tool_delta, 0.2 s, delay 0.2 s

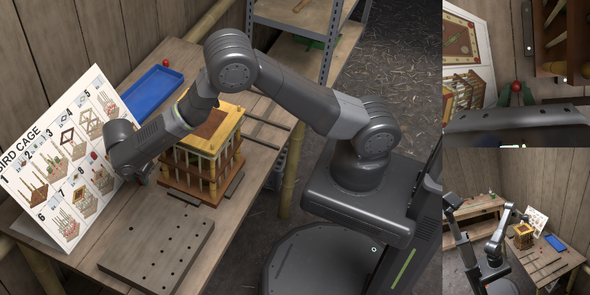R -224 1097 860, 9 98 19, 89 0 -45, 21. Base. Camera 1081, 0 75 67, 100 0 0

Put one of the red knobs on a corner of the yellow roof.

R502500492500500500479 B500500500
